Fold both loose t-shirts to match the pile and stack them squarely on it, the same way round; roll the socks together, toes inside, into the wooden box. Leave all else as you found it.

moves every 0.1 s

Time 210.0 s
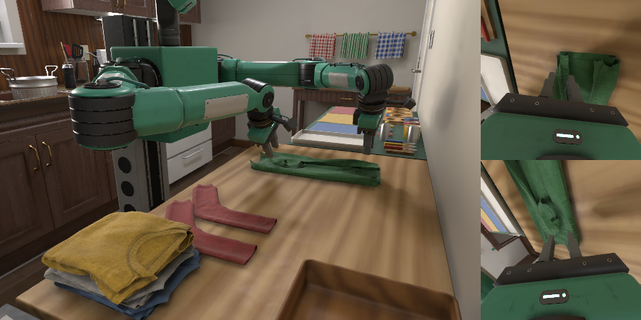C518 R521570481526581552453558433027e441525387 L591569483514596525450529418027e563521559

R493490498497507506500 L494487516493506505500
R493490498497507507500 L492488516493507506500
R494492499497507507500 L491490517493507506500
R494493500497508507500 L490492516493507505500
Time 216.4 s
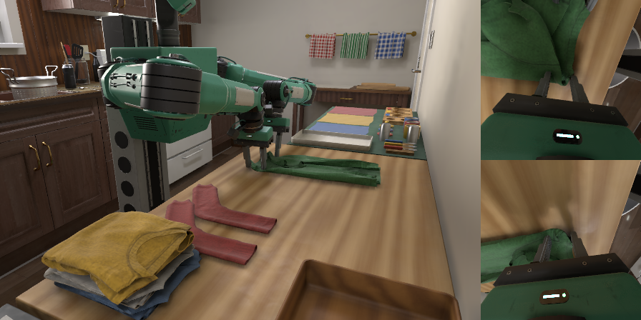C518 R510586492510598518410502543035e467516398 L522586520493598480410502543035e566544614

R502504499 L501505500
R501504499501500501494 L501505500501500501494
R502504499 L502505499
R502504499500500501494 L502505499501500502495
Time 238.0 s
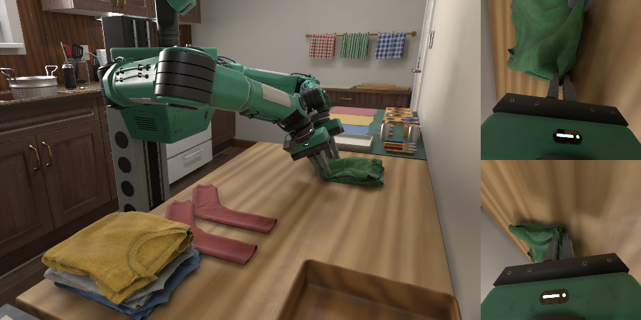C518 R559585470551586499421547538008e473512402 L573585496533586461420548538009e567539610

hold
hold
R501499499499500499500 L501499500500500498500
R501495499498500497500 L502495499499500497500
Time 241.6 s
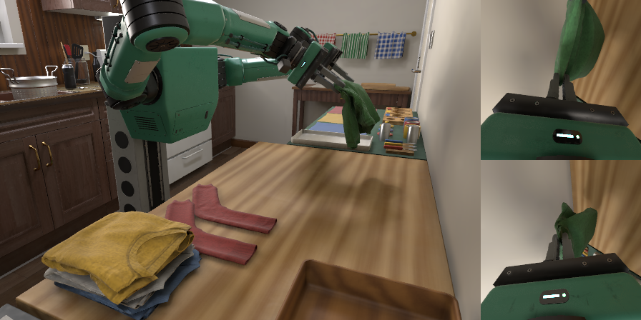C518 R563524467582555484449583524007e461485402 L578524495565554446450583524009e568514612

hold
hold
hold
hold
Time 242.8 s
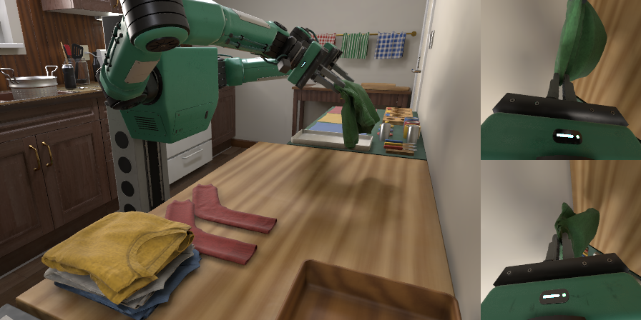C518 R563524467582555484449583524007e461485402 L578524495565554446450583524009e568514612

hold
hold
hold
hold
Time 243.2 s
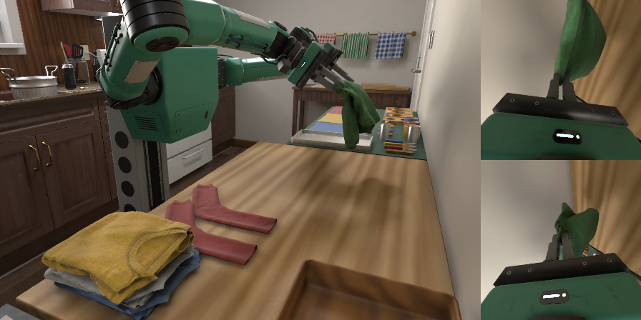C518 R563524467582555484449583524007e461485402 L578524495565554446450583524009e568514612

hold
hold
hold
hold
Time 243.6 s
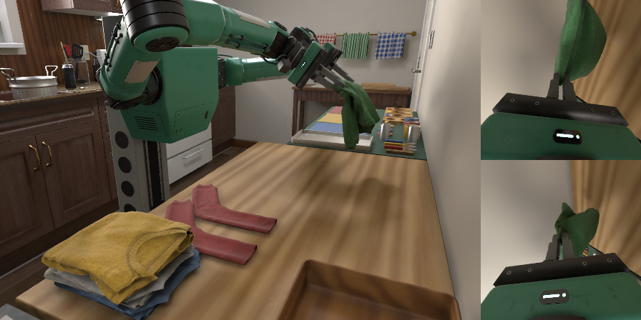C518 R563524467582555484449583524007e461485402 L578524495565554446450583524009e568514612

B499496500
B497490500
L497499499 B496483500
B494476500
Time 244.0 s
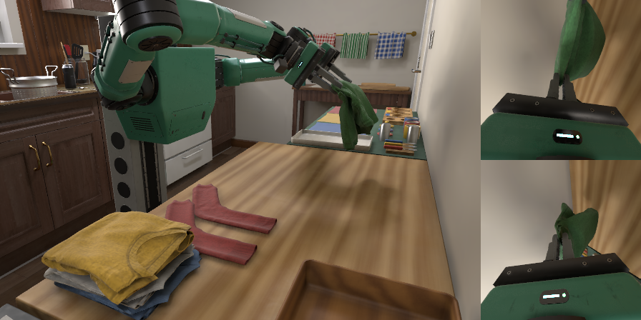C518 R560524463582555484449583524007e458485399 L574524491564554446450583524009e566514609

B492470500
B491465500
B490459500
B489454501
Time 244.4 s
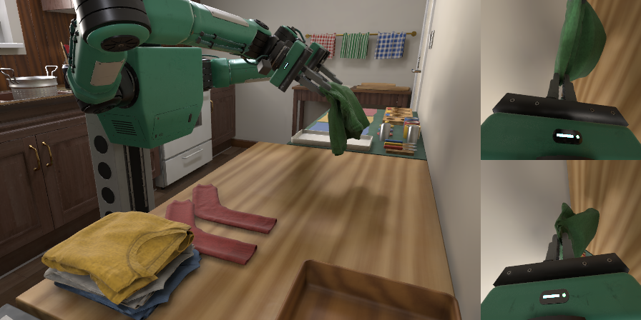C518 R549524450582555484449583524007e448485387 L563524478564554446450583524009e555514596

B487449501
B486444500
B485441500
B484438500
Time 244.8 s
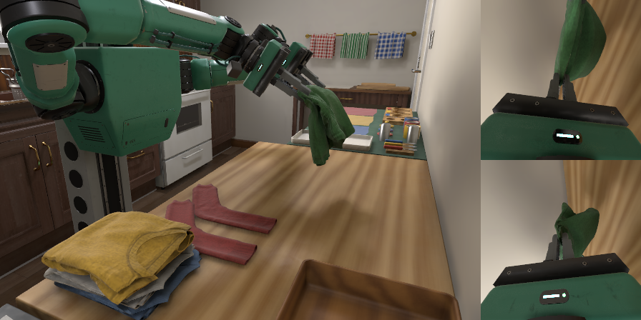C518 R532524430582555484449583524007e432485368 L546524458565554446450583524009e539514577

B484436500
B483434500
B483432500
B482431500
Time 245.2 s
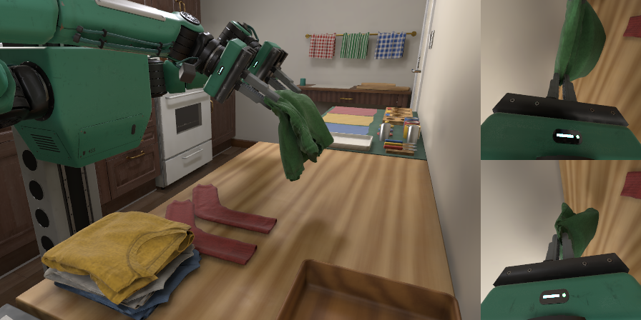C518 R512524407582555484449583524007e412485345 L526524435565554446450583524009e519514554

B482431500
B483432500
B484433500
B484435500
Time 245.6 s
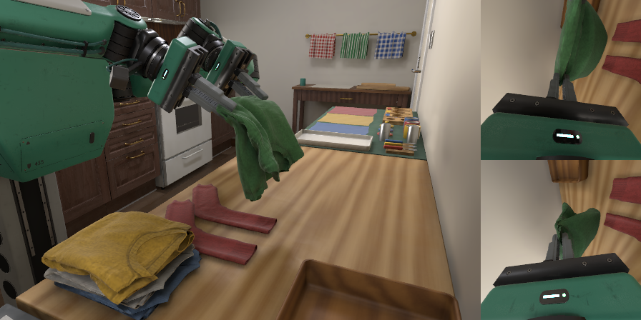C518 R492524382582555484449583524007e392485320 L506524410565554447450583524009e499514530

B484438501
B485441501
B486445500
L500499501 B487450500
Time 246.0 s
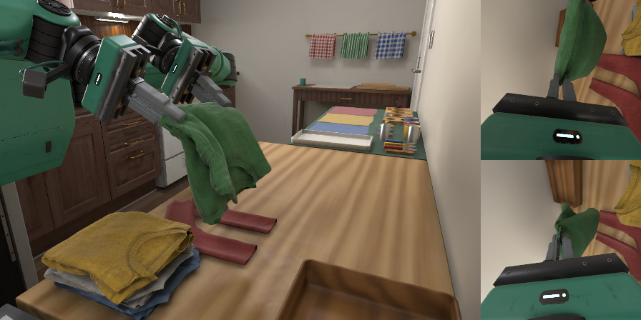C518 R475524362582555484449583524007e375485299 L489524390565554447450583524009e481514509

B488454500
B489459500
B491464500
B493470500
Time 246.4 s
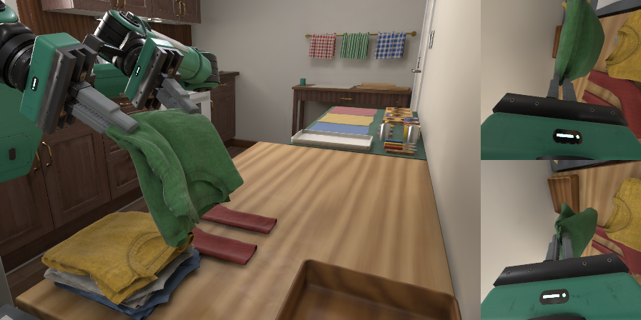C518 R463524348582555485449583524007e362485285 L477524376565554447450583524009e469514494

B494477500
B495483500
B497489500
hold
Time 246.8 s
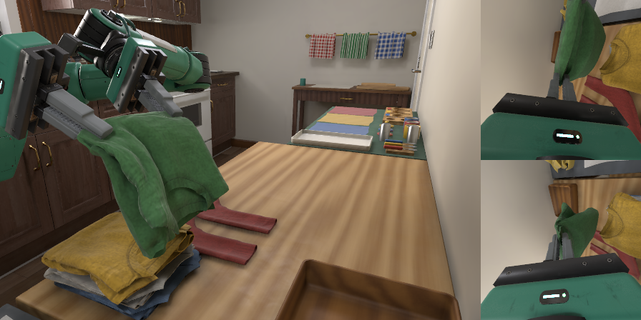C518 R458524343582555484449583524007e357485278 L473524371565554447450583524009e463514488

hold
hold
hold
hold
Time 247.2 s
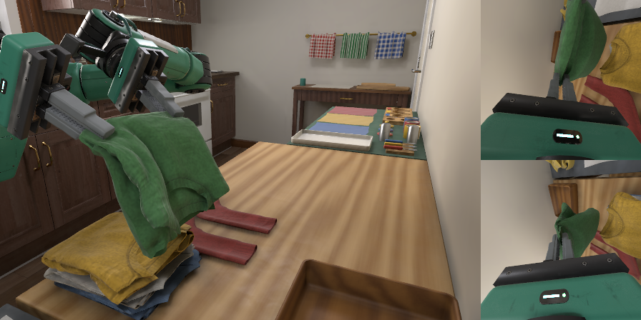C518 R459524343582555484449583524007e357485278 L473524371565554447450583524009e463514488

hold
hold
hold
hold
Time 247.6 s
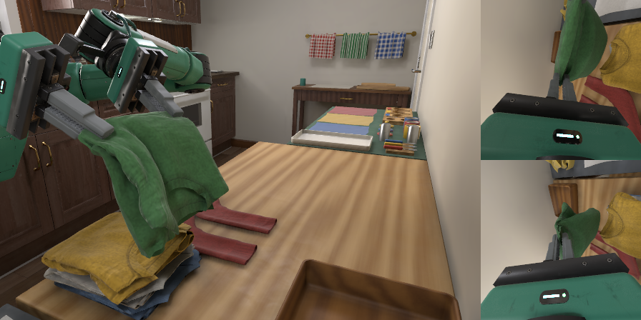C518 R459524343582555484449583524007e357485278 L473524371565554447450583524009e463514488

hold
hold
hold
hold
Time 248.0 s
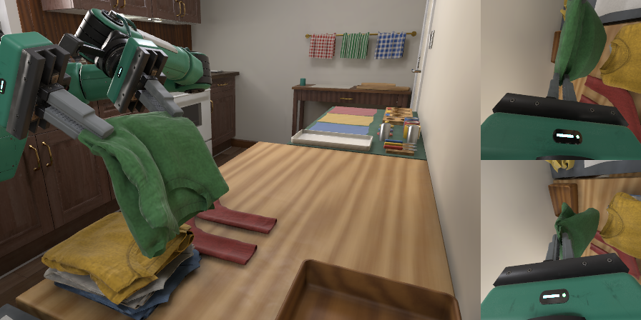C518 R459524343582555484449583524007e357485278 L473524371565554447450583524009e463514488

hold
hold
hold
hold
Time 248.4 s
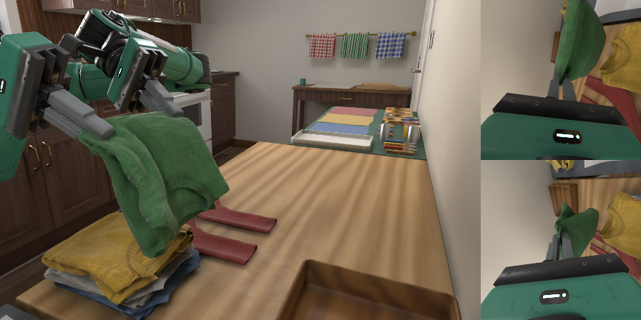C518 R459524343582555484449583524007e357485278 L473524371565554447450583524009e463514488

hold
hold
hold
R499503501 L499503500
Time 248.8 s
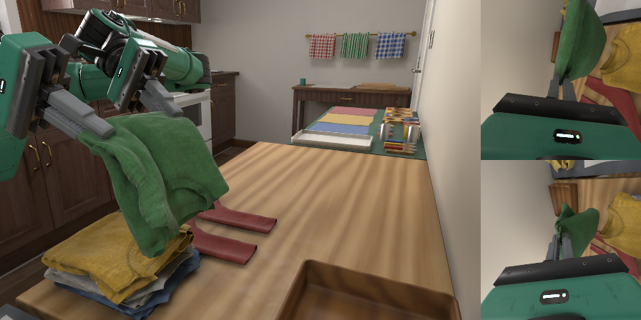C518 R459524343582555484449583524007e357485278 L473524371565554447450583524009e463514488

R499506501 L499507501
R499508500 L499508501
R499509500 L499509501
R499509501 L498510500
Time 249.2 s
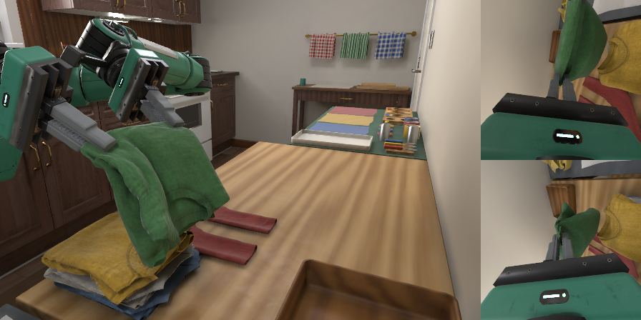C518 R459528343582555484449583524007e358487278 L473528371565554447450583524009e463517488

R499509501 L499510500
R499509500 L499510501
R499510500 L499510501
R499509501 L499509501
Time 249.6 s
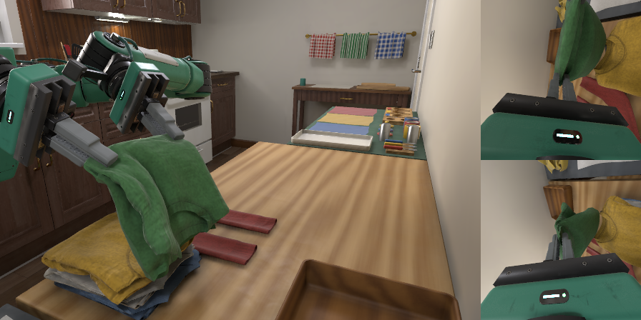C518 R459533344582555484449583524007e359490277 L473533371565554447450583524009e464519489

R498508501500501500500 L498508501500500500500
R495508502 L496508502
R493507503 L493507504500500501500
R490507504500500500500e500501500 L490507505
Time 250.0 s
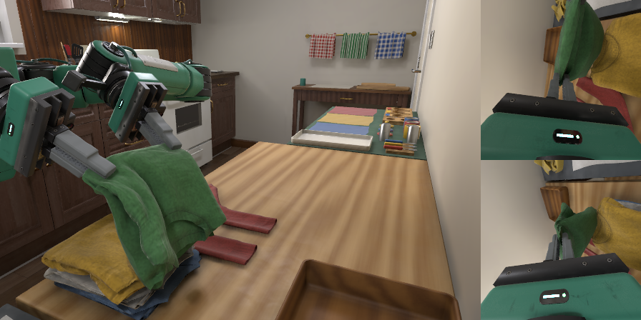C518 R457537345582555484449583524007e360492277 L471537372564555447449582524009e463522490

R488507505 L488506505
R488507506500500501500 L488507506501500500500
R488509505 L489509505501500501500
R489511505501500501500 L489511505501500502500
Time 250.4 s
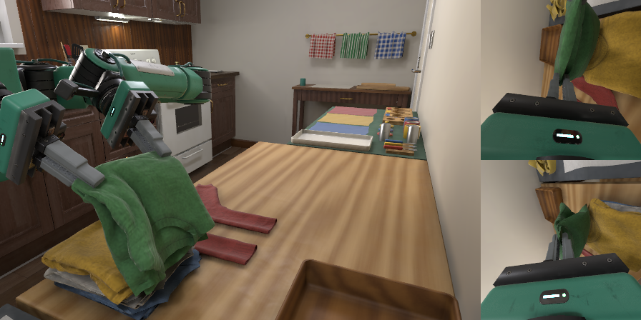C518 R453541347581556484448582525007e360493277 L467541374564556447448582524009e463523490

R490512505501500501500 L489513505
R489513505500500502500 L489514505501500501500e500504503
R488515506500500502500 L489514505501500502500
R489515505501500501500 L489514505
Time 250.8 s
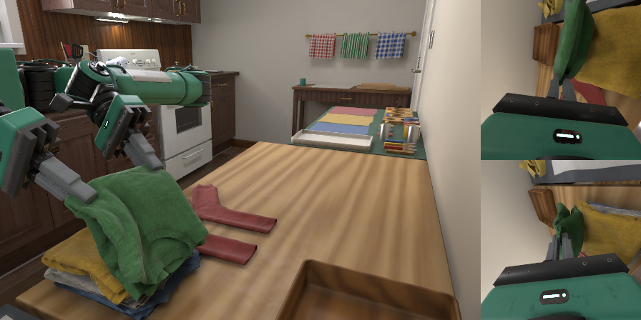C518 R448548349579559485446580526007e361496277 L462548377562559448446580526009e463526491

R489514505501500501500e504505501 L488515505501500501500
R489514505501500502500 L488514505501500502500
R488513506 L488512505
R488513506500500501500 L488513506501500501500
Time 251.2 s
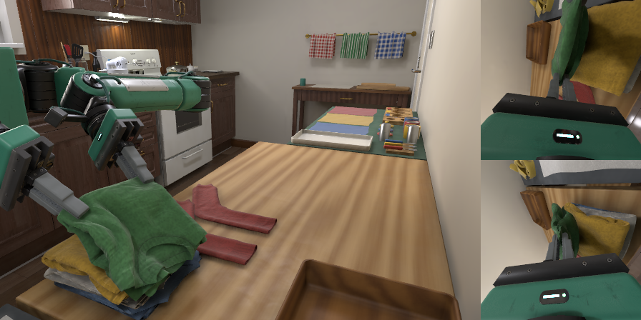C518 R443554352578561486444578527007e362498277 L457554379561561448444579527009e463529491

R488512505500500501500 L488513506501500501500
R488512505 L489512505500500501500
R489511505501500501500 L489510505500500501500
R489510505 L489510505501500501500
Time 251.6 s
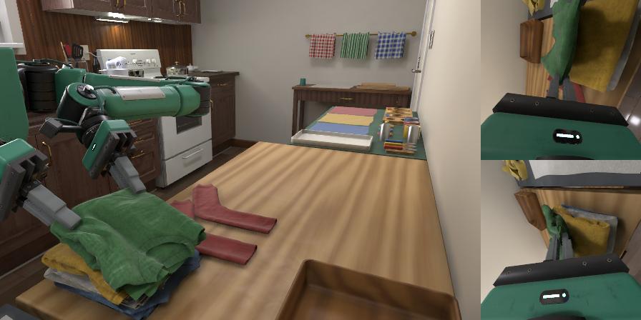C518 R438560354577562487442577527007e364501277 L452560381559562449443577527008e462532492

R489509504500500501500 L489509505501500501500
R490508504500500501500 L490508504
R491506504500500501500 L491507504501500501500
R492506504501500501500e502502501 L491506504
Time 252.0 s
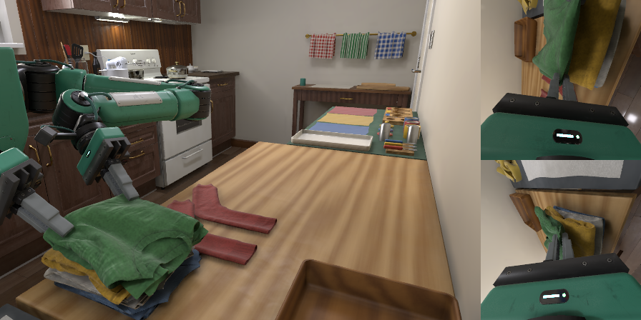C518 R434563355576564487441576528007e365504277 L448564383558564450441576528008e462535492

R492506504501500501500 L492505503500500501500
R492504504500500501500 L493504503500500502500
R493504503500500501500 L493504503
R494504503 L494503503
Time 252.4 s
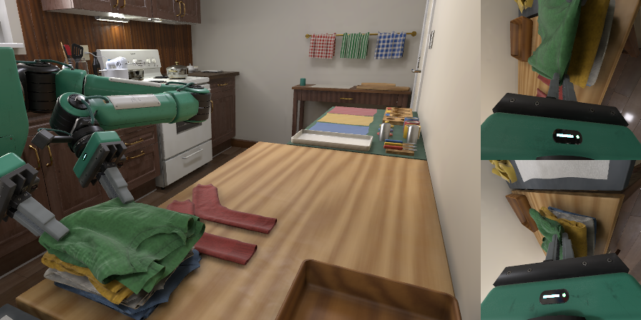C518 R431566357575565487440575528007e366505278 L446566384557565450440575528008e462536492

R494503502500500501500 L494503502501500501500
hold
hold
L499499501
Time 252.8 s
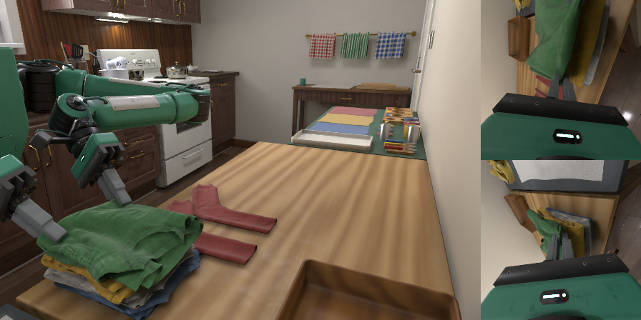C518 R430567357574566487439574528007e366505278 L445567385557566450439574529008e462537491

hold
R499499501
hold
hold
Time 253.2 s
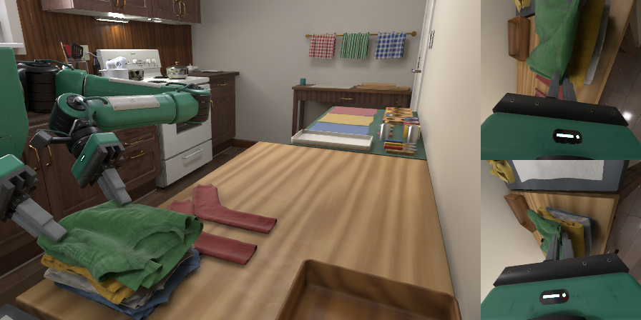C518 R431567357574566487439574528007e367505278 L445567385557566450439574529008e462537491

hold
hold
hold
hold
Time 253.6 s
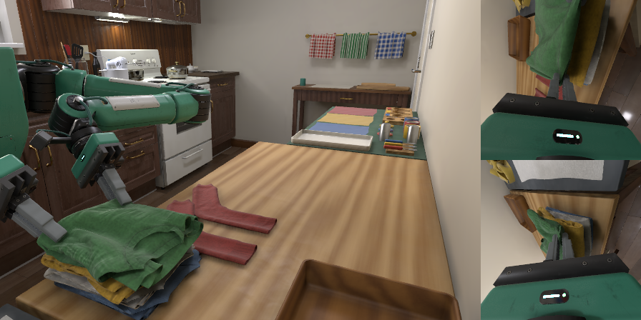C518 R431567357574566487439574528007e367505278 L445567385557566450439574529008e462537491

hold
hold
hold
hold
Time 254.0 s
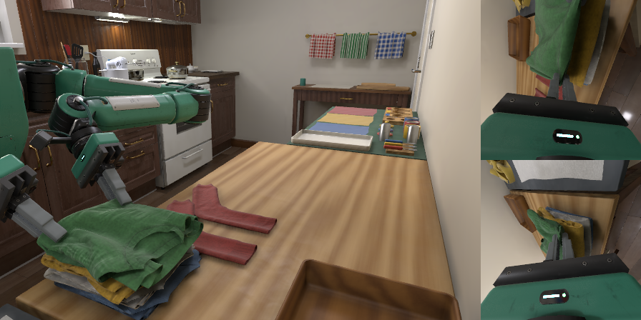C518 R431567357574566487439574528007e367505278 L445567385557566450439574529008e462537491

hold
hold
hold
hold
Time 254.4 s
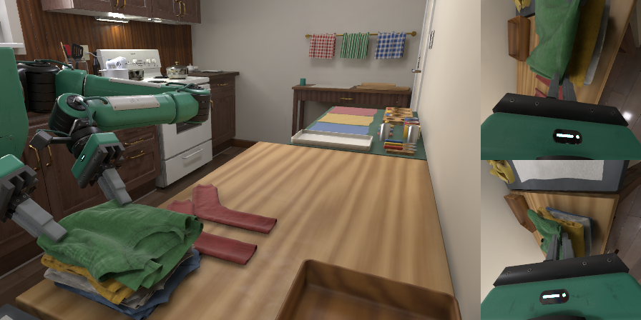C518 R431567357574566487439574528007e367505278 L445567385557566450439574529008e462537491

hold
hold
hold
hold
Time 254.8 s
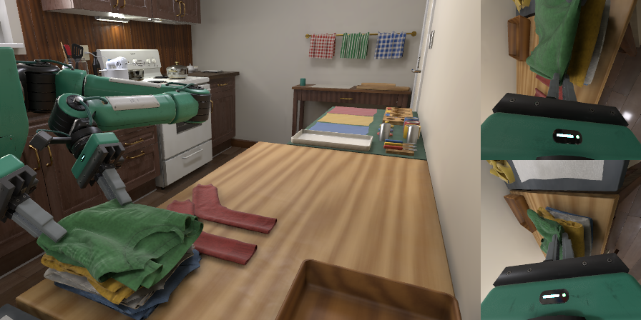C518 R431567357574566487439574528007e367505278 L445567385557566450439574529008e462537491

hold
hold
hold
hold
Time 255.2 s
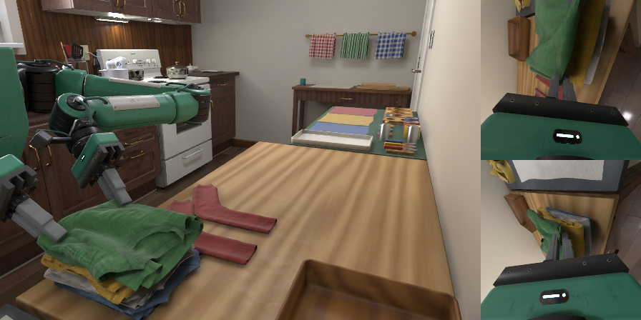C518 R431567357574566487439574528007e367505278 L445567385557566450439574529008e462537491

hold
hold
hold
hold
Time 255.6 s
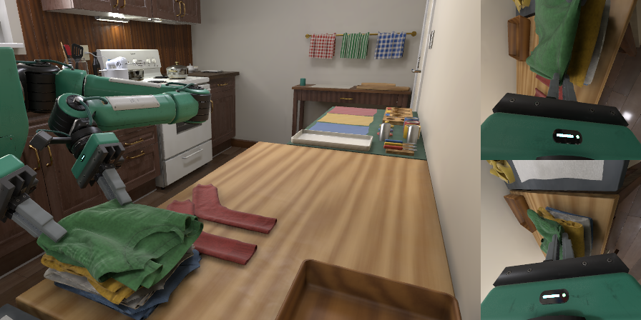C518 R431567357574566487439574528007e367505278 L445567385557566450439574529008e462537491

hold
hold
hold
hold
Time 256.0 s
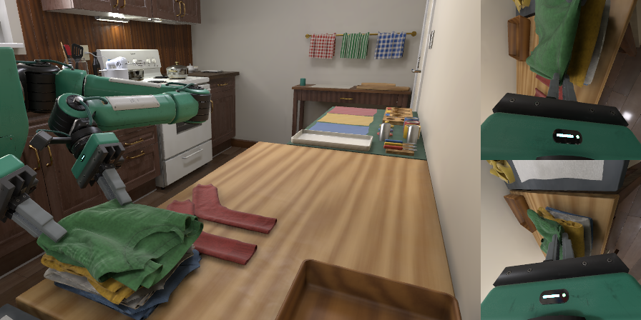C518 R431567357574566487439574528007e367505278 L445567385557566450439574529008e462537491

hold
hold
hold
hold
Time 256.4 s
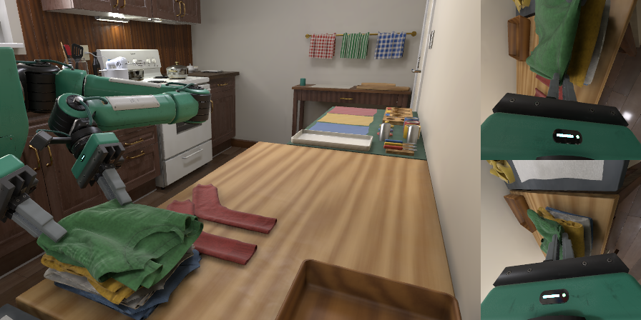C518 R431567357574566487439574528007e367505278 L445567385557566450439574529008e462537491

hold
hold
hold
hold
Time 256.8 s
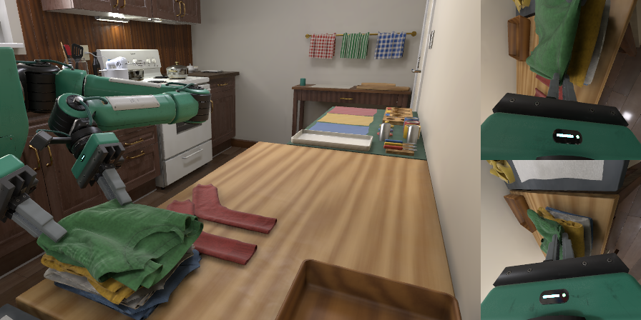C518 R431567357574566487439574528007e367505278 L445567385557566450439574529008e462537491

hold
hold
hold
hold
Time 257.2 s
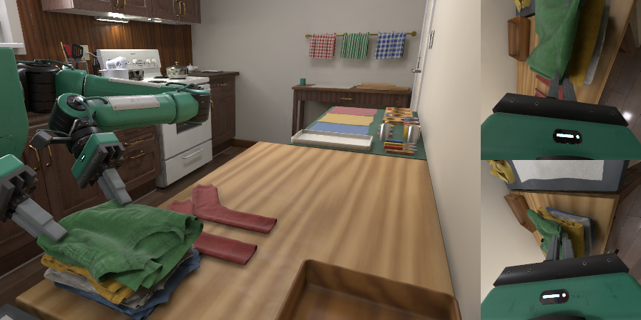C518 R431567357574566487439574528007e367505278 L445567385557566450439574529008e462537491

hold
hold
hold
hold
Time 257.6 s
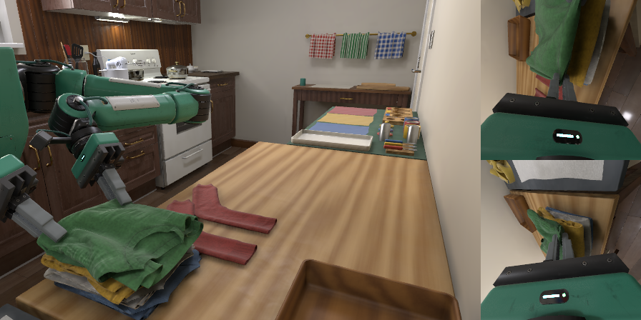C518 R431567357574566487439574528007e367505278 L445567385557566450439574529008e462537491

hold
hold
hold
hold
